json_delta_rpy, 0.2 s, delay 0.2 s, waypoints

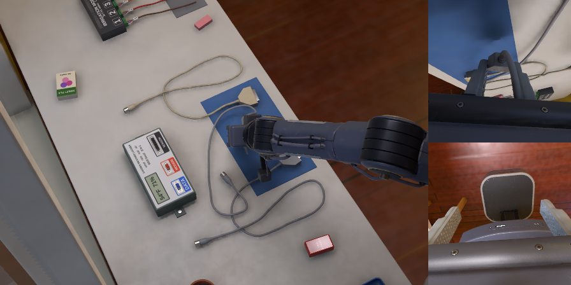R 374 48 320, 0 0 -100, 0 -100 0, 110. L 581 568 63, 59 2 -81, 29 93 23, 31. Camera -210 931 1482, 48 -18 -86, -45 -89 -7

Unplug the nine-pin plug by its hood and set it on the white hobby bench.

{"right": {"position": {"x": 0.0, "y": -0.2, "z": -0.1}, "rotation": {"roll": 0.0, "pitch": -0.1, "yaw": 0.0}}, "left": {"position": {"x": 5.4, "y": -16.2, "z": -18.0}, "rotation": {"roll": -10.8, "pitch": -9.2, "yaw": 10.8}, "grip": 0.00}}
